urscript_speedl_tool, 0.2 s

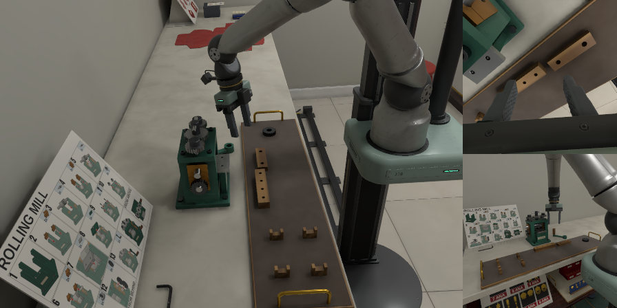R -10 556 953, 16 98 -10, 56 0 83, 58. Base. Camera 718, -4 56 83, 100 7 0

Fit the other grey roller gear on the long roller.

speedl(in_tool([0.081, 0.209, 0.090, -0.16, -0.59, -0.59]), a=5)
rq_move(122)
set_base([0.000, 0.000, 0.00])
